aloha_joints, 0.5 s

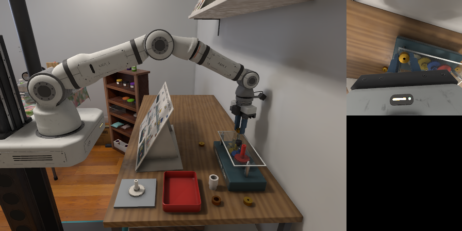R joints -6 64 52 0 64 -13, 780 79 923, -1 0 -100, 33 -94 0, 26. Torso joints 568. Base. Camera 459 -706 1324, 4 92 -39, 100 -4 1
[-0.110, 1.125, 0.905, -0.002, 1.117, -0.224, 0.24, 0.568, 0.000, 0.000, 0.000]

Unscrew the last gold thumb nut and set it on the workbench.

[-0.108, 1.123, 0.911, 0.007, 1.109, -1.387, 0.00, 0.568, 0.000, 0.000, 0.000]
